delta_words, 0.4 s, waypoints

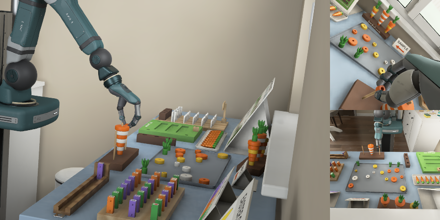R -90 398 1849, 0 100 0, 94 0 -34, 8, tips 15 35 124, 24 57 125, 6 60 125. Base. Camera 515, 2 18 98, 100 -10 0

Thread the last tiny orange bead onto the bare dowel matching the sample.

R down 3 tipaway 0 close 8t501507498i499498499m499495498
